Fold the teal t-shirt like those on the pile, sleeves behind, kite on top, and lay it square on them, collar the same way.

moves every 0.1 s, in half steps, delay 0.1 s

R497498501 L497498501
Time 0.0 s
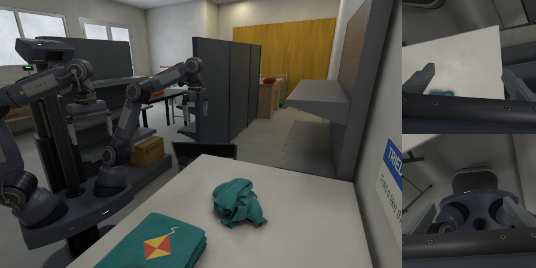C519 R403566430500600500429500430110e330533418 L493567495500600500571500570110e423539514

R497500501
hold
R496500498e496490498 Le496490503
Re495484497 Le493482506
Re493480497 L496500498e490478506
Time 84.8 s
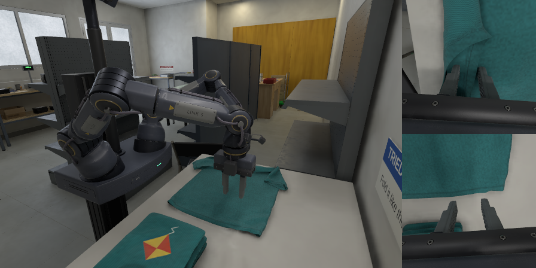C519 R522599389500600499588500453039e447518381 L544625476500600500453500412029e514529538

hold
hold
L497500501500500500493
hold
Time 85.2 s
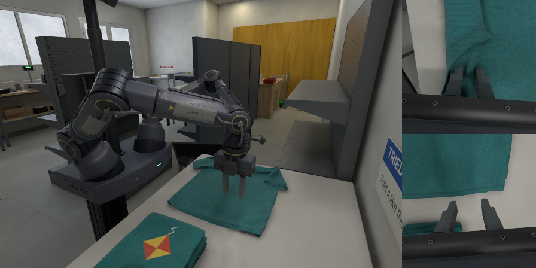C519 R522599389500600499588500453039e447518381 L544625475500600500453500412020e514529538

hold
hold
L498502499498500499493
L498502499498500499493
L497500501500500500500
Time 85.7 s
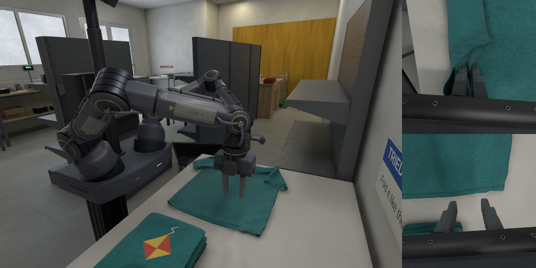C519 R522599389500600499588500453039e447518381 L544625476500600500453500412003e514529538

hold
hold
hold
L498500499
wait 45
L499496502
L498494504497500501500
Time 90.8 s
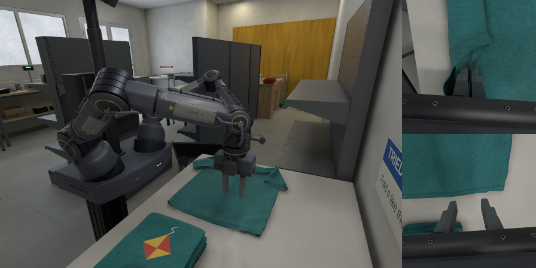C519 R522599389500600499588500453039e447518381 L544625476500600500453500412003e514529538

L501490507497500501495
L503486508495500502500
L503480508495500502500
L502480510495500502500
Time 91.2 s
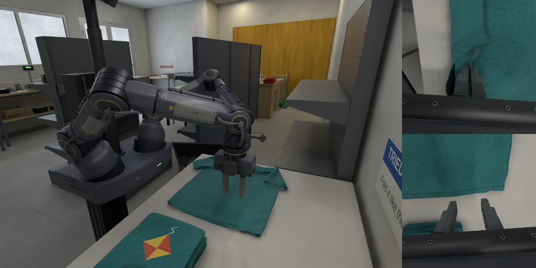C519 R522599389500600499588500453039e447518381 L545623477499600497453497412002e513529540

L502480510496500503500
L503484508496500503500
L502488505496500503500
L498492504
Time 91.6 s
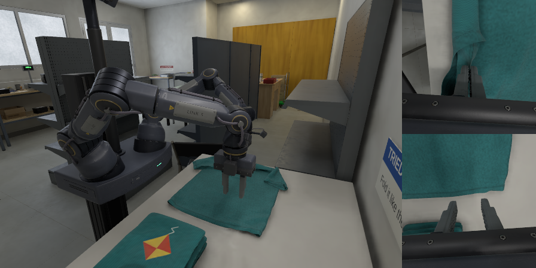C519 R522599389500600499588500453039e447518381 L546620479497600494453494412002e511527543

hold
hold
hold
L501496503497500501500
L503494508495500502500
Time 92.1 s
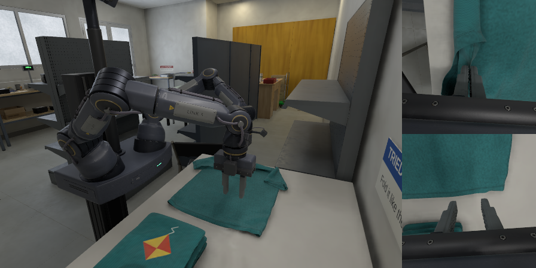C519 R522599389500600499588500453039e447518381 L546619479497600494453493412002e511527544

L504492511494500504500
L504492511492498503500
L505490513491500505500
L506490516488500506500
